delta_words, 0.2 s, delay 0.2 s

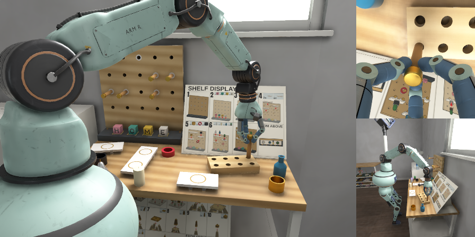R 257 396 872, 10 99 -4, -89 11 45, 9, tips 0 -14 146, 10 6 146, -10 6 146. Base. Camera 502, -1 33 94, 100 2 0

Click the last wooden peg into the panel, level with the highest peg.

R left 3 up 34 away 2 tipaway 0 open 11t500524484i470483475m529483476
